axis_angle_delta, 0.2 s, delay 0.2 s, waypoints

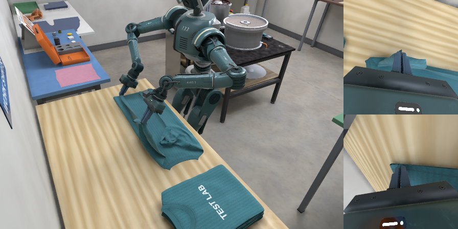R 488 -87 830, 59 5 -81, -81 -6 -59, 5. L 483 436 1003, 56 8 -83, 14 -99 0, 2. Base. Camera 718 1329 1751, -30 -73 -61, -93 37 2

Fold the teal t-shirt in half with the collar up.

right position: 0.0 0.1 0.0; gripper: 0.6
left position: -4.5 -0.4 -1.0; rotation: -0.16 0.98 -0.13 0.8; gripper: 0.0
base: 0.0 0.0 0.0
